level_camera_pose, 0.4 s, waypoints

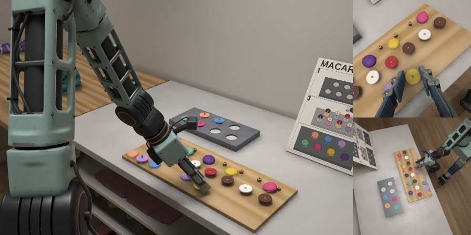R 42 581 810, 52 84 18, 32 0 -95, 36. Camera 1421, -1 44 90, 100 3 0
R510645453552584518532500405036

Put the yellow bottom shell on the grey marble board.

R511644453552584519533501406027
